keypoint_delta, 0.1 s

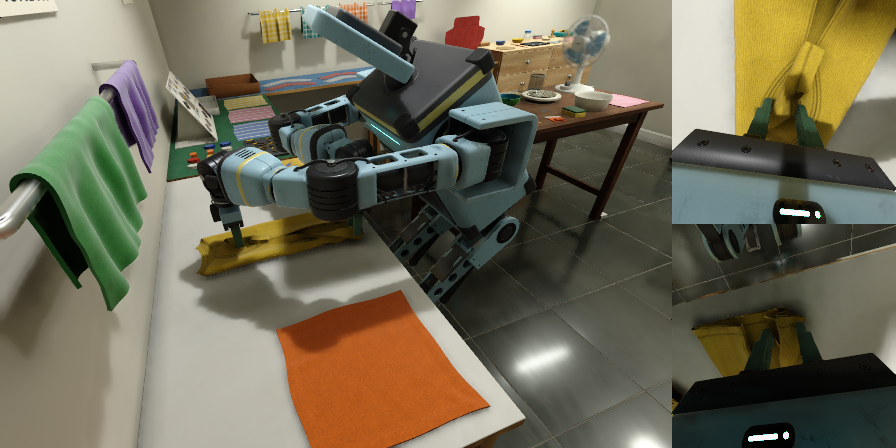R 21 535 768, -2 100 6, 34 7 -94, 33. L -289 537 739, -1 100 7, 34 6 -94, 33. Base. Camera 1349, -3 56 83, 100 5 0

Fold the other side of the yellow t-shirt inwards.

R501499496497498511500502503 L503498493497503505494497513 B500500500
